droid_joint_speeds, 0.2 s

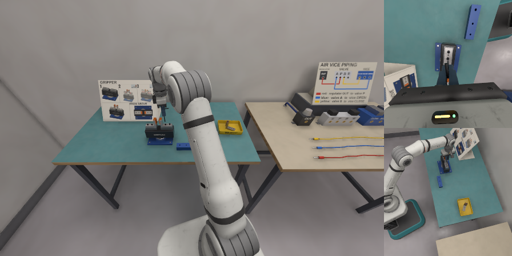R joints -9 36 72 0 72 -75, 680 94 202, 0 0 -100, -99 11 0, 4. Torso joints 490. Base. Head -17 41. Camera 4 126 669, 72 -21 -66, -29 -96 0

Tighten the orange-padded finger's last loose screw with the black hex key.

[0.00, -0.01, 0.00, -0.01, 0.00, -1.90, 1.00, 0.000, 0.000, 0.000, 0.00, 0.00, 0.00]
